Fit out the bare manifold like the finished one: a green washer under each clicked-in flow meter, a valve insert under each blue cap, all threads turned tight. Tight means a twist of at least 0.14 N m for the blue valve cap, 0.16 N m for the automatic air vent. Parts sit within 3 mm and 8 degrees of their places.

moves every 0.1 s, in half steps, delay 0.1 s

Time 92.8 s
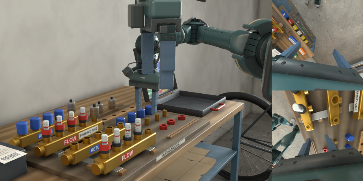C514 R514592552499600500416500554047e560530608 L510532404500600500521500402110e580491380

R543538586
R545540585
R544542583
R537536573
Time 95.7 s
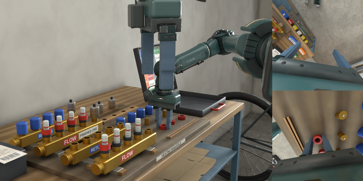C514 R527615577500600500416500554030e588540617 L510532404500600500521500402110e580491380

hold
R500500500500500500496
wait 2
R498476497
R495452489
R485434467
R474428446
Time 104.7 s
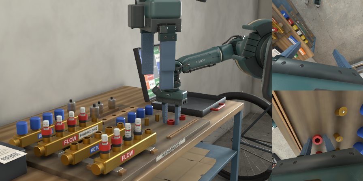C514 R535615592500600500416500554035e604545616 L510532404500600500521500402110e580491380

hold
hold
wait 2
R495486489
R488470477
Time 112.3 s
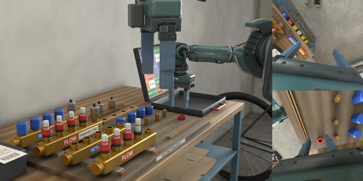C514 R544603600500600500416500554047e619553612 L510532404500600500521500402110e580491380

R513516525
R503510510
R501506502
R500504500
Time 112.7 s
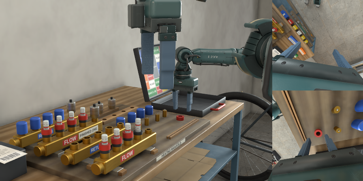C514 R547606606500600500416500554047e622553611 L510532404500600500521500402110e580491380

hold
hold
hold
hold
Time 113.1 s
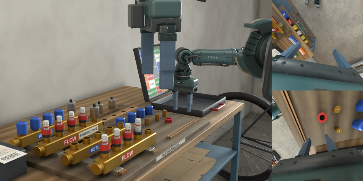C514 R547607606500600500416500554047e622553611 L510532404500600500521500402110e580491380

hold
R495488496500502500500
R486476492500508500500
R467474480500520500500e462500511
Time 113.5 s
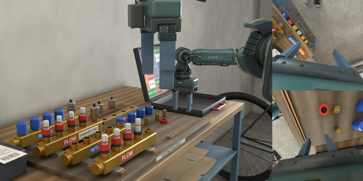C514 R546604605500600500417500556047e620553612 L510532404500600500521500402110e580491380

R448476468500532500500e442496516
R445484468500536500500e439488516
R456494473500532500500e449484512
R474504483500522500500e471494506
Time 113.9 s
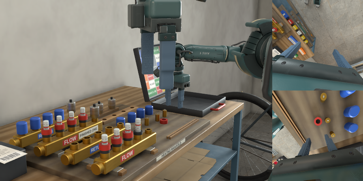C514 R535601598500600500434500575047e608551615 L510532404500600500521500402110e580491380

R489508493e488496503
R495506499e498500501
R500504500e500500500
R500502500
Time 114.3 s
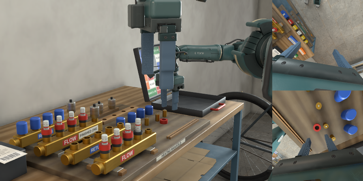C514 R533602597500600500437500577047e606550615 L510532404500600500521500402110e580491380

hold
hold
hold
R496488498500486500500
R492476495498468501500
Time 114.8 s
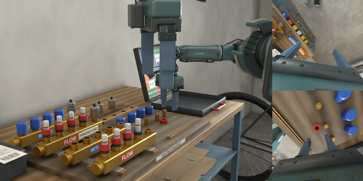C514 R533602597500600500436500577047e606550616 L510532404500600500521500402110e580491380

R488478491498444501500
R481490488500426500500e479492504
R481512488502416499500e479492504
R485534490500418500500e485494502
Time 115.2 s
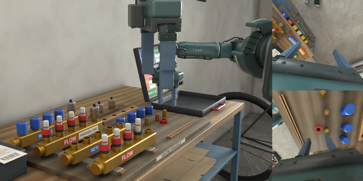C514 R530599595500600500408500540047e601548616 L510532404500600500521500402110e580491380

R490552495500432500500
R493560497500452500492
R499554498500476500500
R500542500500492500500
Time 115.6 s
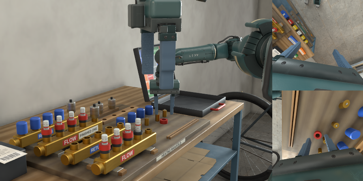C514 R528610594500600500400500496039e599546617 L510532404500600500521500402110e580491380

R500524500
R500512500498500501488
hold
R500502500
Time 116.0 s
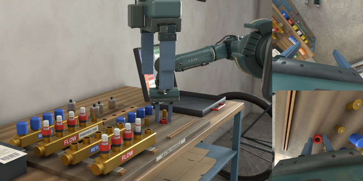C514 R528615594500600499400500494030e598545617 L510532404500600500521500402110e580491380

hold
R500502500500500500497
R500502500500500500497
R500502500500500500497
R500502500500500500497
R500502500500500500497
R500502500500500500497
R500502500500500500497
R500502500500500500497
R500502500500500500497
R500502500500500500497
R499500498500502500497
R497486490500504500497
R493470476500506500497
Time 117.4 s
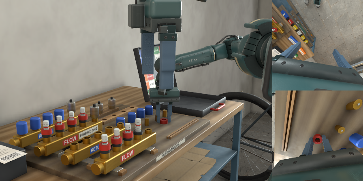C514 R528614594500600500400500495030e598545617 L510532404500600500521500402110e580491380

R484458451501512502497
R475452428501518502497
R470452415500520500497
R469456411499522498497
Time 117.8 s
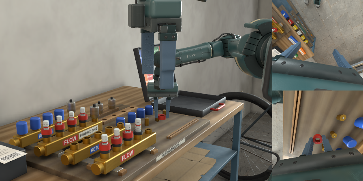C514 R523604579500600500400500507030e588541617 L510532404500600500521500402110e580491380

R468458409500522500497
R469458407500522500497
R469460407500522500497e413452469
R468462409498522501497e416448462
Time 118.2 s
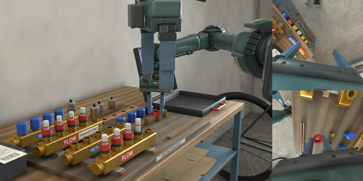C514 R517595559500600501403500524030e569532612 L510532404500600500521500402110e580491380

R467462408498524501500
R469464407498524501500
R469464407498522501497
R469466407500522500500
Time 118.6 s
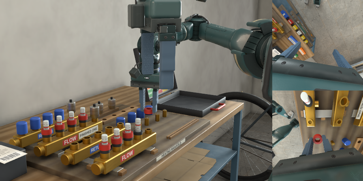C514 R510587538500600500409500540030e551521600 L510532404500600500521500402110e580491380

R472470412500522500500
R476474421498520501500
R481482441498514501500e466474452
R487492463500508500500
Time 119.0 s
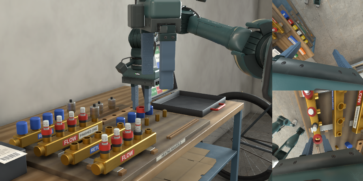C514 R505581523500600500415500552030e540515587 L510532403500600500521500402110e580491380

R492500484
R498506497
R501504502498500501500
R501502502
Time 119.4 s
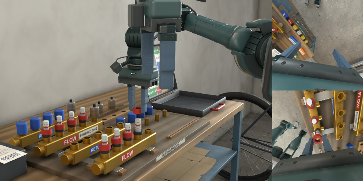C514 R503582520500600500416500554030e538514585 L510532404500600500521500402110e580491380

hold
hold
R500512500
R500524500
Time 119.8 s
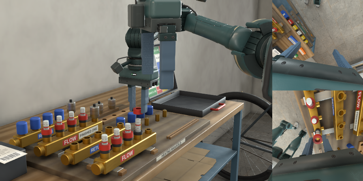C514 R503582520500600500416500554030e538515585 L510532404500600500521500402110e580491380

R498530501
R498532501
R500534500
R500536500
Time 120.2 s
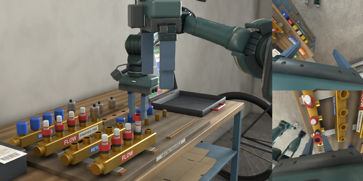C514 R503590520500600500416500554030e537518585 L510532404500600500521500402110e580491380

R500534500
R500532500
R500520500
R500508500
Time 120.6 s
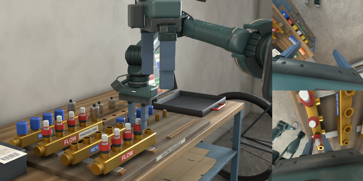C514 R503596520500600500416500554030e536520584 L510532404500600500521500402110e580491380

R500502500
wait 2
R500502500500500500510
R500500500500500500508
hold
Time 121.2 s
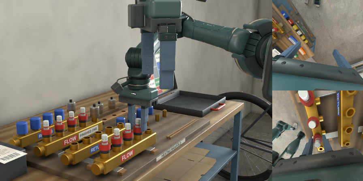C514 R503596520500600500416500554038e536520584 L510532404500600500521500402110e580491380

hold
hold
hold
R501478502
R501456502
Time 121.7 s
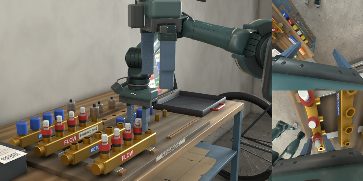C514 R503594520500600500416500554038e536520585 L510532404500600500521500402110e580491380

R501446502
R501446509502500499495
R500464528e520488521
R501486551e532496537
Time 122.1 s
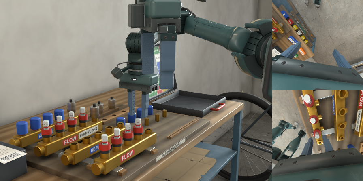C514 R503584523500600500416500554033e540516587 L510532403500600500521500402110e580491380

R502504576
R502514592
R502522599
R502528599
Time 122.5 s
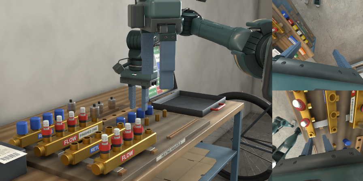C514 R504586541500600500416500554033e550521599 L510532404500600500521500402110e580491380

R504532598
R503534597
R502538592
R502542588
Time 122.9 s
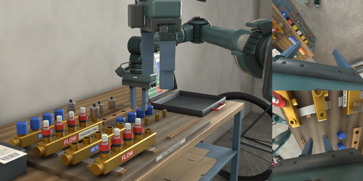C514 R504594562500600500416500554033e563529609 L510532404500600500521500402110e580491380

R502542573
R502540553500500500500
R500530531
R500520512
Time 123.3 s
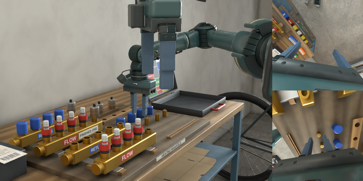C514 R505602575500600500416500554033e569533612 L510532404500600500521500402110e580491380

R498512501
R499506498
R500502500
hold
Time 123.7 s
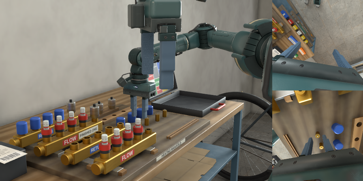C514 R505604575500600500416500554033e568533612 L510532404500600500521500402110e580491380

hold
hold
R500510500
R500522500500500500492
R500530500
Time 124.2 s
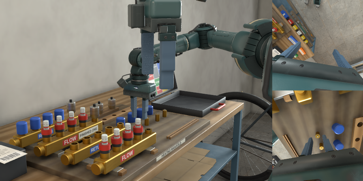C514 R505607575500600500416500554025e568534611 L510532404500600500521500402110e580491380

R500532500
R500524500
R500510500
hold
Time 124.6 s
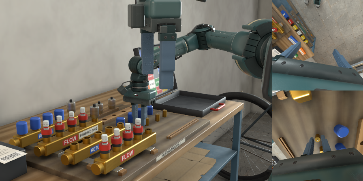C514 R505611575500600500416500554025e567534611 L510532404500600500521500402110e580491380

R500500500
R500500500500500500488
hold
hold
hold
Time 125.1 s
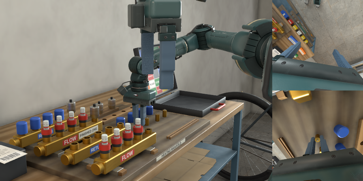C514 R505611575500600500416500554016e567534611 L510532404500600500521500402110e580491380

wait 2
R498478497
R494456490
R481438469
R469434449
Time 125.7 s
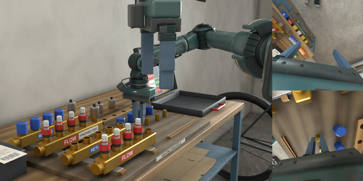C514 R503603572500600500416500554016e566533610 L511532404500600500521500402110e580491380

R457444433
R451454422e427462453
R447466417
R445472414
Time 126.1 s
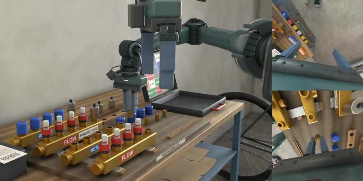C514 R494593558500600500416500554016e551525601 L510532404500600500521500402110e580491380

R445480414
R445484414
R445488414
R445490414
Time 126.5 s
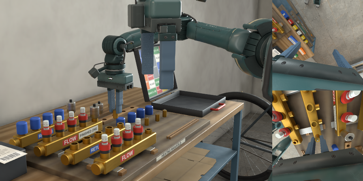C514 R480589537500600500416500554016e536522585 L510532404500600500521500402110e580491380

R444494412
R443496410e452496405
R444498412
R445500414
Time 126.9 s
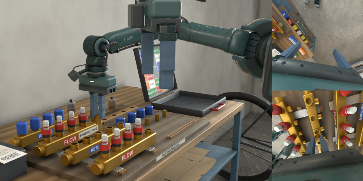C514 R469588520500600500416500554016e525522564 L510532404500600500521500402110e580491380

R450504421
R455506426
R466506448
R480506470
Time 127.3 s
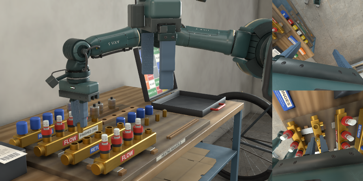C514 R459589503500600500416500554016e521526543 L510532404500600500521500402110e580491380

R491506489
R496506498
hold
R501502502
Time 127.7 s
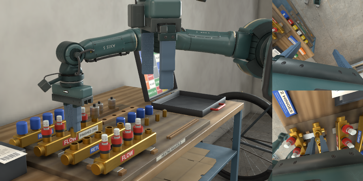C514 R457590500500600500416500554016e520528540 L510532404500600500521500402110e580491380

hold
hold
hold
R500512500
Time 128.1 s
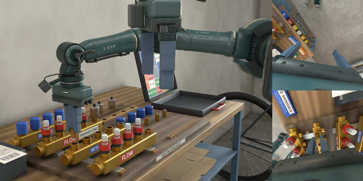C514 R457590501500600500416500554016e520527541 L510532404500600500521500402110e580491380

R500524500
R500536500
R500540500
R500530500
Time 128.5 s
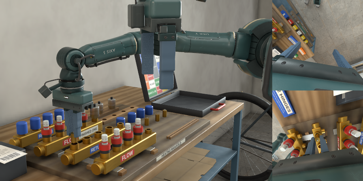C514 R457596500500600500416500554017e520531540 L510532404500600500521500402110e580491380

R500512500
R500502500
hold
hold
R500500500499500498510
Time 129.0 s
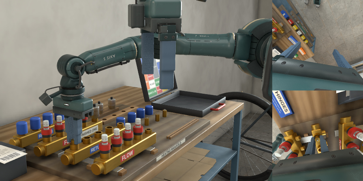C514 R457599500500600500416500554016e520532540 L510532404500600500521500402110e580491380

R500500500499500498508
R500500500500500500500
hold
hold
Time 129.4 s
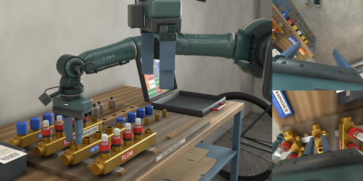C514 R457599500500600500416500554024e520532540 L510532404500600500521500402110e580491380

hold
R505490509
R512480521500500500509
R528480546
